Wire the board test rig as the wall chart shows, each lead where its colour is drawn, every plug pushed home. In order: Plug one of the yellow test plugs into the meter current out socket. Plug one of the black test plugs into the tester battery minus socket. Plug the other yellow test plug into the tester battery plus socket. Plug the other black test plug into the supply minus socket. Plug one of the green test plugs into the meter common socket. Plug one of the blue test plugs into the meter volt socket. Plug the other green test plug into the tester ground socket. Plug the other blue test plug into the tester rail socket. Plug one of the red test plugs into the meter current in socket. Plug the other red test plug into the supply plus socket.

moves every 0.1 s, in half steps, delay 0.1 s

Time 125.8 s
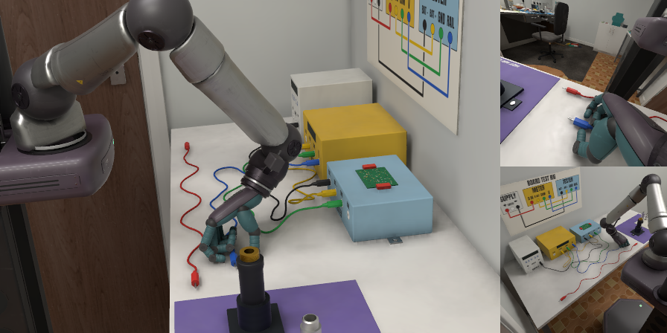C522 R480650512505591458401500490012t518528606i518566607m506543574r490541566l478539560e462537503

R498502499t500504500
Rt500502500i501495500
hold
Rt500498501i501496501
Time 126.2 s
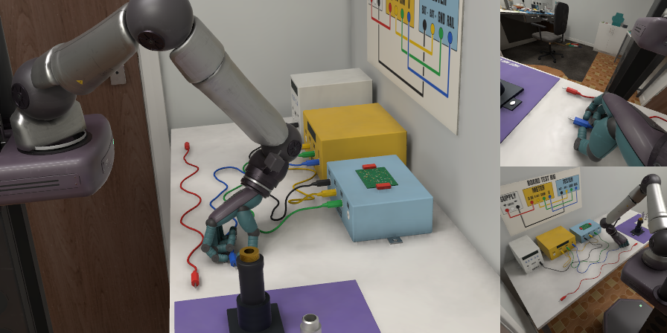C522 R480650512505591458401500490004t518532606i518560607m507543574r490541566l478539560e462537503

Rt500499500i500499500
Rt500504498i500497498m500500499r500500499l500500498
Rt501508496i501494496m500500497r500500497
Rt500509496i501493496l501500497
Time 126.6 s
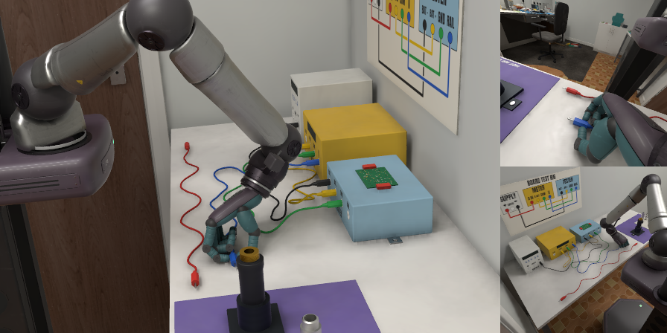C522 R480650511505591458401500490003t518533605i519558607m507543573r490541565l478539559e462538503

R498496499498498499500t500507497i501493497m500500497r500500497
R498492499496494498500t500504499i501495499m500500497r500500497l501501498
R497482501493484495500t500502500i500496499m500500497l501501498e495484507
R497470501491474492500m500500497r500500497l500500498
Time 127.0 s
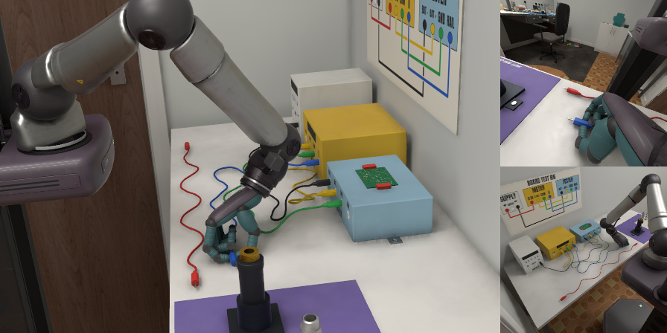C522 R480650511505590458401501489001t518534605i518558607m507543570r490541562l479540556e462537503

R499460502489466486500m500500497l500500498
R501454503487462486500i501496498m500500497r500501497l500500498
R507450505487460484500
R514450508487458484500m500501498r500501498l500501498
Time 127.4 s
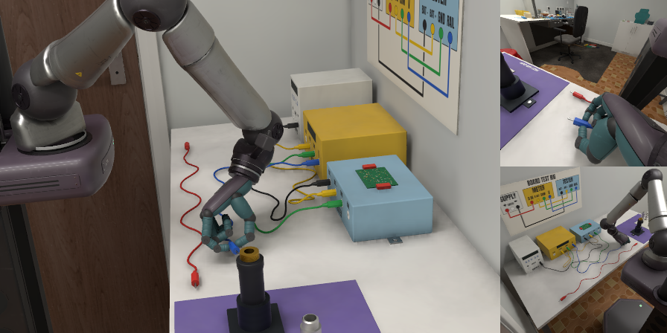C522 R481644511519587454404506471002t518534606i518558608m507543566r490541559l479540554e460531506

R521450511490456483500
R528450512493456482500
R532454516496456483500m500501499r500501499l500501499
R538458519500456485500
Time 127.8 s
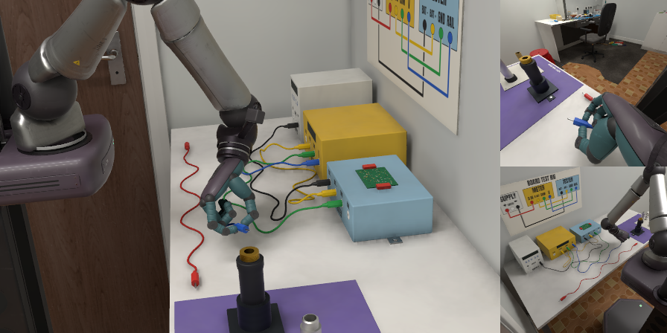C522 R486634513541581457417513445002t518534606i519558608m507544564r490542557l478541552e456521512

R543464521504456486500
R546468520506454487500
R548476521508454491500e467476495
R550486521509454493500e471484487
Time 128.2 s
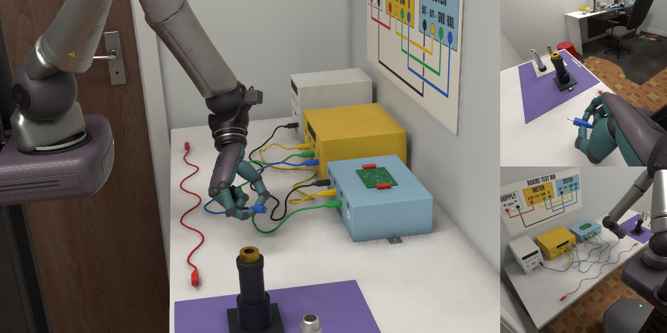C522 R494628517557578472436520426002t518534606i519558608m507545563r490542556l478542551e451514514

R550496521511454496500
R549504523512454498500
R545512522514454502500t501503498i501495497
R544518519514456504500
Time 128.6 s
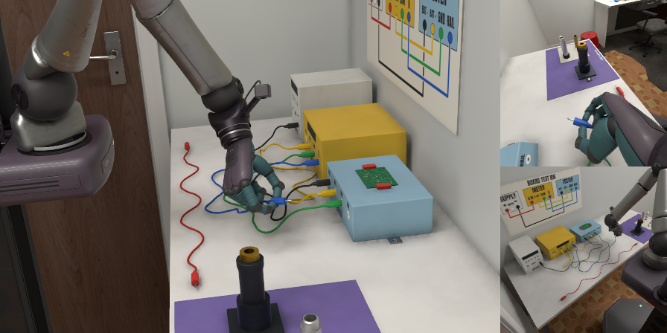C522 R503628522563578493458526413002t518534606i519558608m507545563r490542556l478542551e447512512

R539526517515456506500t501504498i501494497
R535532515514456508500i501495498r499501499
R529536513513456510500
R526536509512456512500t500505498i501494497
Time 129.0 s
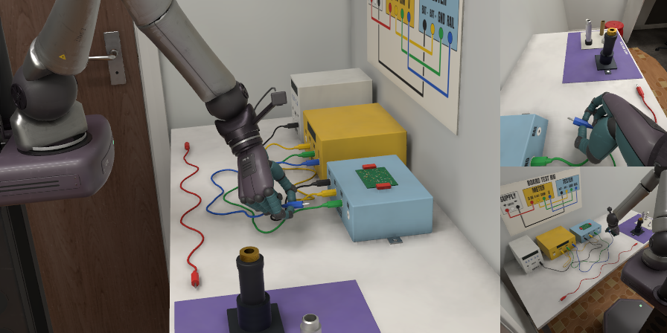C522 R510633526558580516480533408002t518534606i519558608m507545563r490543556l478542551e445514508

R524532506512456512500t500507497i501493496e494524463
R523528503511458514500t500503499i500496498m500500499
R519522502509464510500
R513516499507472509500
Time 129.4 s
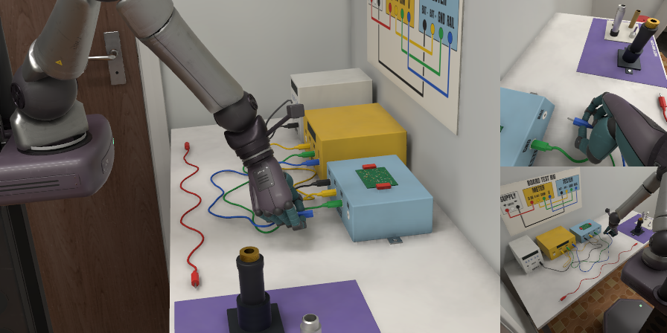C522 R514639528545582534501538408002t518534606i519558608m507545563r489543556l478542551e445518502

R508508501504482506500
hold
R500500500
R498500499500498500500
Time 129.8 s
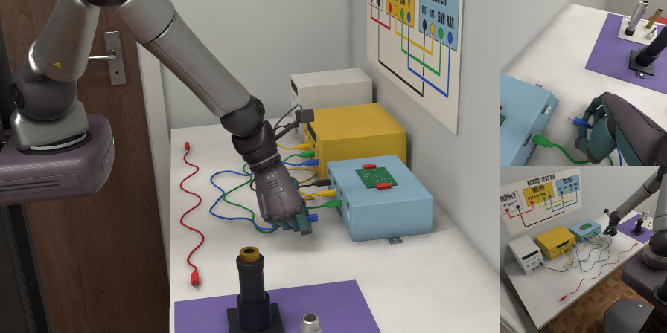C522 R515640528539583541509541409002t518534606i518558608m507545562r489543556l478542551e444519500

hold
hold
R510498502
R523498503
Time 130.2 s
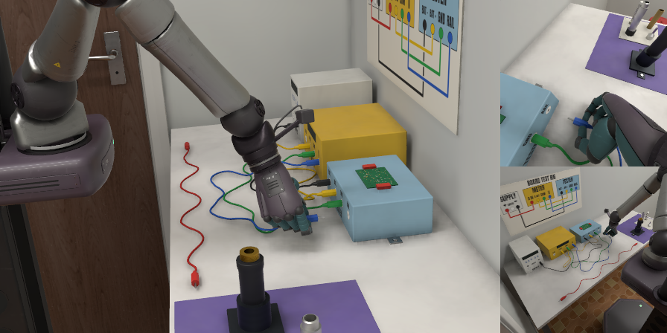C522 R515640528538583541509541409002t518534606i518558608m507545562r489543556l478542551e444520500

R537500505500502500500
R543500506
R543500506499502502500
R537500505
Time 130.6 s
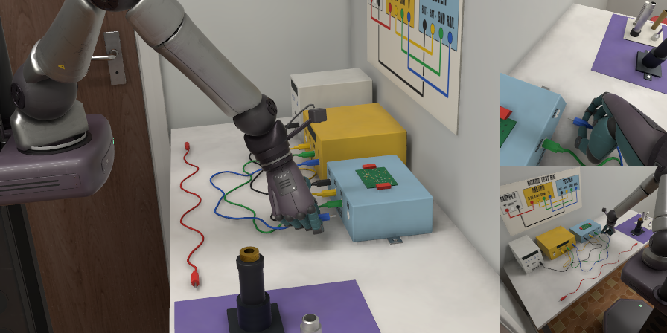C522 R521641529538583541509541409002t518534606i518558608m507545562r489543556l478542551e447521501

R529498504
R521498502
R513498501
R508498501
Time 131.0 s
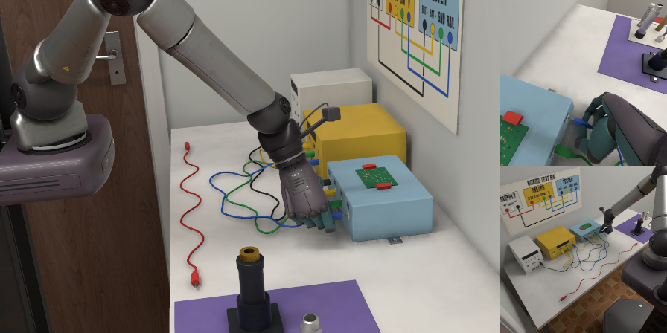C522 R526641529538583540508540409002t518534606i518558608m507545562r489543556l478542551e450524502

hold
R504498502
Rt500505497i501494497
hold
Rt501507497i501493496
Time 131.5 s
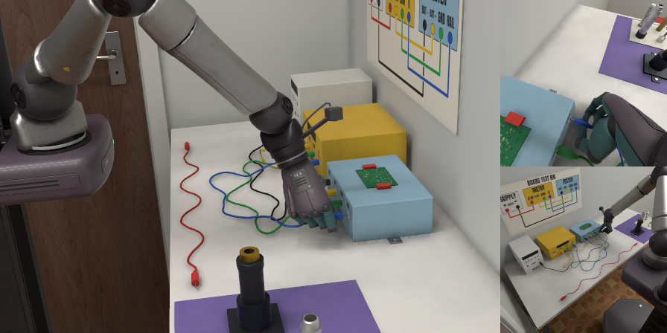C522 R527641529538583540508540409002t518534606i518558608m507545562r489543556l478542551e451524502

Ri502492496
R506498502t502515492i503485490m500500502r500500501l501499501
R514498504t504524484i505477483
R524496506t505527481i506475479m500500501
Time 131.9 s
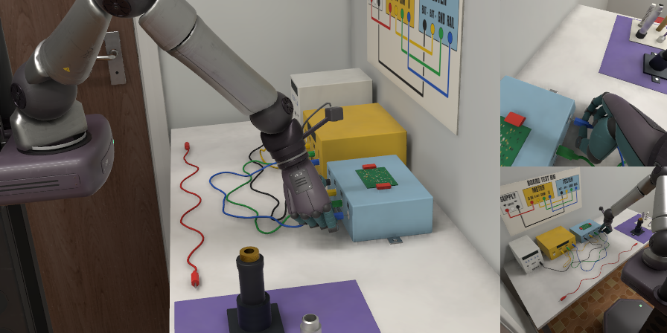C522 R527641529538583540508540409001t517535605i519557607m507545563r490543556l478542551e451524502

R528494510501500498500t505528480i506473478
R530494511m500500499r500500499l500501499
R536492513t506527481
R535492515
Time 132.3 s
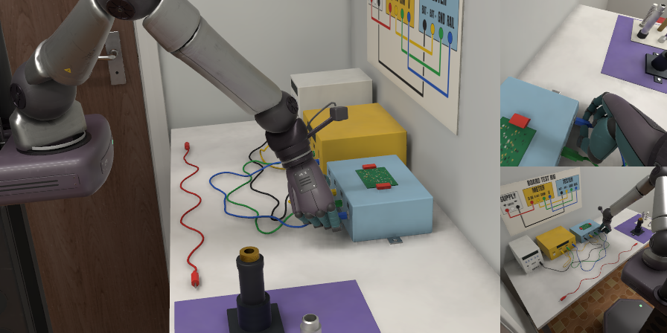C522 R530641530538583540507541409000t515537605i518558607m507545564r490543557l478541552e453525502

hold
R517496507
R501498498
R492500494
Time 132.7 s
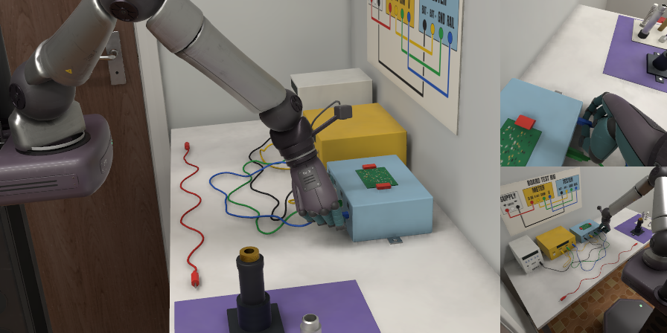C522 R531640530538583540506541409000t513538604i518560608m507545563r490543556l478542551e454526503

hold
hold
hold
hold
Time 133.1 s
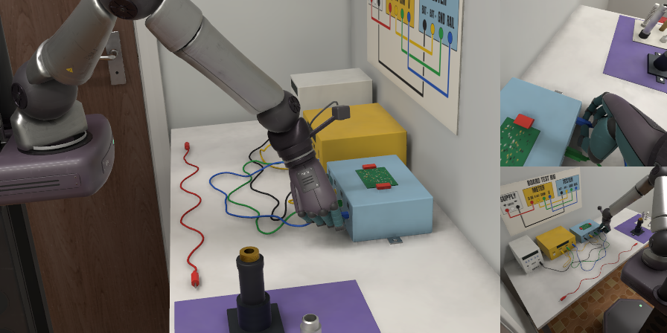C522 R531641530539583540508541409000t515537605i518559608m507545563r490543556l478542551e453525503

Rt503514492i503484491
Rt499500500i500499500
Rt500498500i500502500
Rt500496501i499504500
R498500499t501493500i499507499m500499503r500499502l500499501
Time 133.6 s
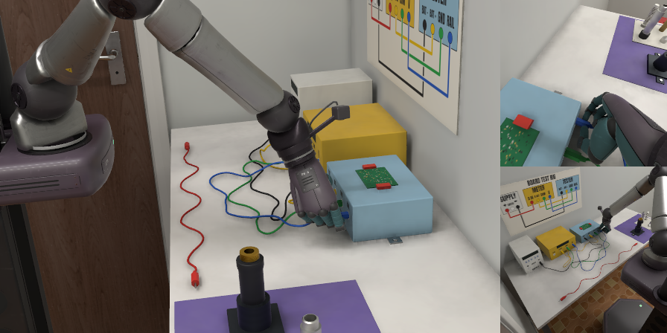C522 R530640530539583540508541409002t515535605i518560608m507545563r490543556l478542551e452525503

Rt502492500i499507499m500499506r500497503l501498505
Rt502495501i499504500m500498507r500498506l500499503
Rm500499507r500499504l501498505
R492498499t501501501m500500505l501499504
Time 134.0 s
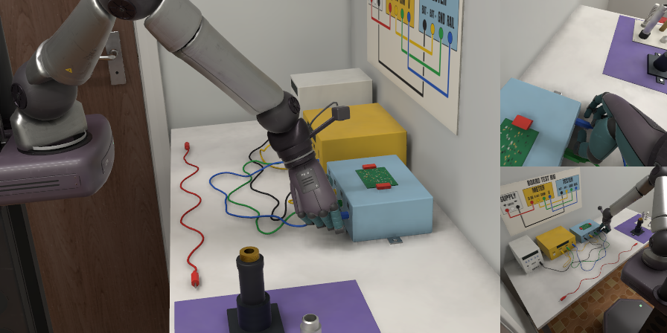C522 R530641530538583540508541409013t517527606i517567608m507543569r490540560l478540555e452525502

R483498499i500499500r500500502
R475500498r500500502l500500502e488496493
R468500497m500500501r500500502l500500502
R473500497r500500502
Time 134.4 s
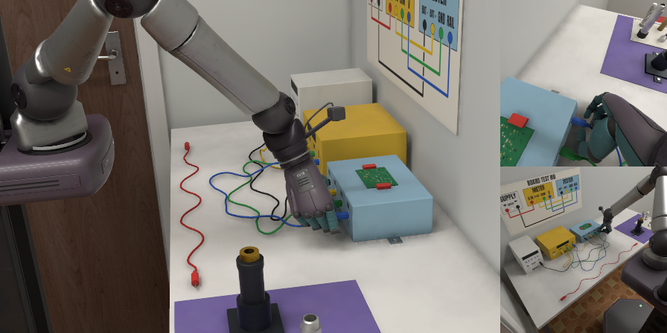C522 R528641529539583540508541409012t517528607i517566608m507544573r490540563l479539558e451524502

Rr500500502
Rr500500502
hold
hold
R493492497500502500500
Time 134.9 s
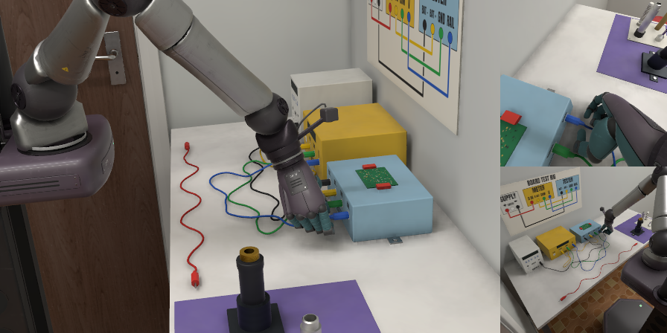C522 R525641529539583540508541409011t517528607i517566608m507543574r490540566l479539560e450524501

R488482493501504498500
R482464486500512496500
R475452483499518493500
R466444483498528490500
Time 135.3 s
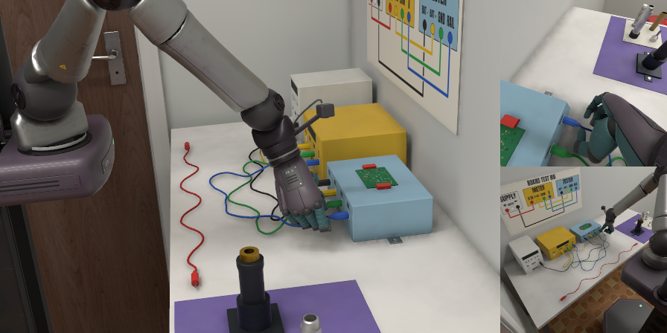C522 R524638528540583540506541409011t517528607i517566608m507543574r490540566l479539560e448521502

R461442485498534488500
R454444485497540486500
R450448485497542486500
R445452485495544487500
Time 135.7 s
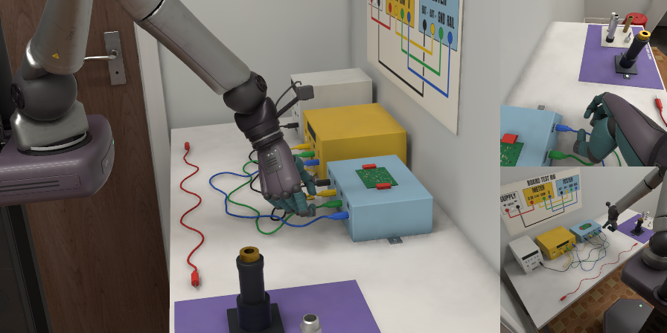C522 R518628524554579528489540409011t517528607i517566608m507543574r490540566l479539560e441513506

R442456483495546487500
R435462483496546489500e469464530
R432466481496546489500e469468526
R429472478495546491500
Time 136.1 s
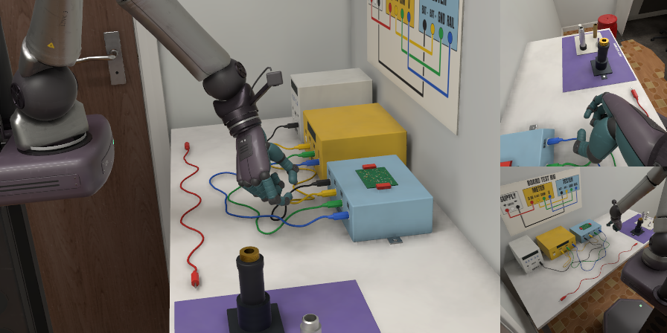C522 R510621521564576513471539413011t517528607i517566608m507543574r490540566l479539560e435505512

R425478476494546493500
R422484475494546498500
R419492476496546498500
R417500475497546501500
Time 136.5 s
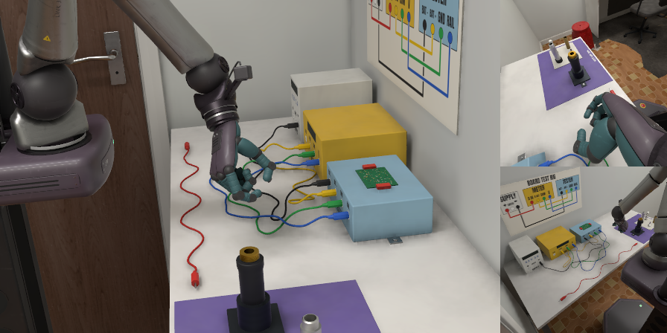C522 R496617516567573490447538424011t517528607i517566608m507543574r490540566l479539560e430500516

R415508474499546502500
R415518474502546505500
R415526474506546507500
R419536476508546508500e507514475
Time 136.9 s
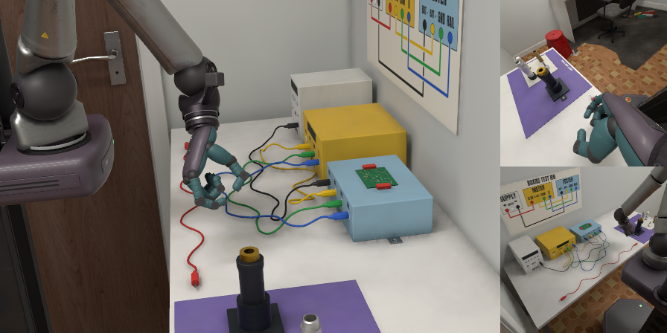C522 R481619511561574473429537441011t517528607i517566608m507543574r490540566l479539560e429499518

R423544476509544508500
R430554476513544510500
R440560478515544511500
R459562480516542509500
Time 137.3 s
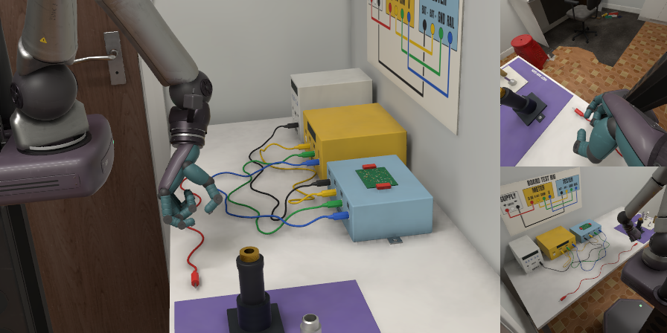C522 R468627507549579463414536464011t517528607i517566608m507543574r490540566l479539560e430502514

R477558483517538507500
R491544485515530505500
R500530489512522503500
hold
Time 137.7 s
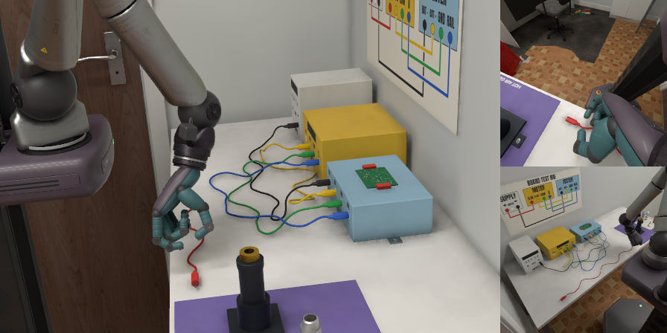C522 R464636504537584461407535486011t517528607i517566608m507543574r490540566l479539560e434508506

R501506498
R500502500500502500500
R500500500
hold
